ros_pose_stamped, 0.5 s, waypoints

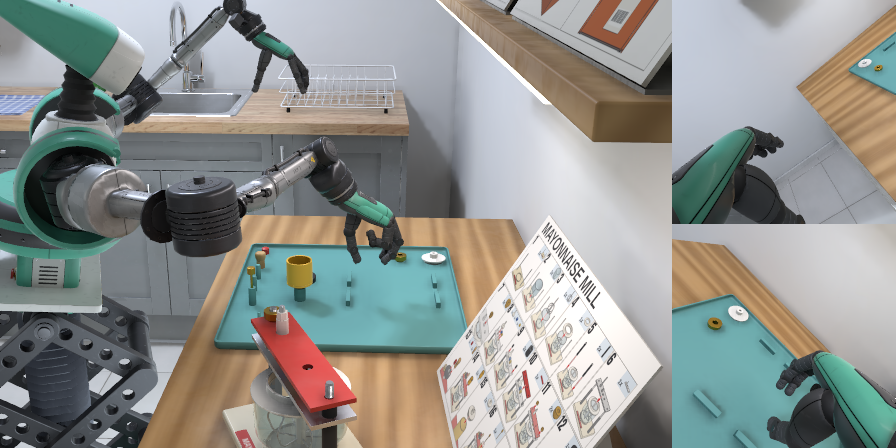R 554 -218 91, 0 1 -100, 99 -14 0, 34, tips 15 22 124, 23 71 125, 6 71 125, -10 40 66, -21 39 59. L 529 395 293, 0 1 -100, -94 34 1, 96, tips 15 12 123, 21 -106 124, 4 -106 125, -13 -107 122, -28 -104 102. Base. Camera 106 -1458 640, 28 90 -35, 96 -29 0
right_pose: {position: {x: 0.5540, y: -0.2181, z: 0.0908}, orientation: {x: -0.755, y: -0.655, z: -0.001, w: 0.003}}
right_gripper: {position: 0.0345}
right_thumb: {thumb_x: 0.0146, thumb_y: 0.0219, thumb_z: 0.1239}
right_index: {index_x: 0.0233, index_y: 0.0714, index_z: 0.1250}
right_middle: {middle_x: 0.0060, middle_y: 0.0714, middle_z: 0.1255}
right_ring: {ring_x: -0.0099, ring_y: 0.0402, ring_z: 0.0659}
right_little: {little_x: -0.0215, little_y: 0.0394, little_z: 0.0592}
left_pose: {position: {x: 0.5291, y: 0.3949, z: 0.2932}, orientation: {x: -0.574, y: 0.819, z: 0.004, w: 0.001}}
left_gripper: {position: 0.0960}
left_thumb: {thumb_x: 0.0151, thumb_y: 0.0120, thumb_z: 0.1231}
left_index: {index_x: 0.0211, index_y: -0.1057, index_z: 0.1242}
left_middle: {middle_x: 0.0040, middle_y: -0.1062, middle_z: 0.1253}
left_ring: {ring_x: -0.0125, ring_y: -0.1069, ring_z: 0.1215}
left_little: {little_x: -0.0281, little_y: -0.1044, little_z: 0.1022}
base: {forward: 0.0000, left: 0.0000, turn_left: 0.000}

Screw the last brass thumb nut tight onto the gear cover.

right_pose: {position: {x: 0.6735, y: -0.0719, z: 0.0418}, orientation: {x: -0.708, y: -0.706, z: -0.004, w: 0.003}}
right_gripper: {position: 0.0350}
right_thumb: {thumb_x: 0.0145, thumb_y: 0.0220, thumb_z: 0.1238}
right_index: {index_x: 0.0233, index_y: 0.0715, index_z: 0.1251}
right_middle: {middle_x: 0.0060, middle_y: 0.0716, middle_z: 0.1255}
right_ring: {ring_x: -0.0099, ring_y: 0.0403, ring_z: 0.0658}
right_little: {little_x: -0.0206, little_y: 0.0394, little_z: 0.0594}
left_pose: {position: {x: 0.5290, y: 0.3950, z: 0.2933}, orientation: {x: -0.574, y: 0.819, z: 0.004, w: 0.001}}
base: {forward: -0.0001, left: 0.0001, turn_left: 0.000}
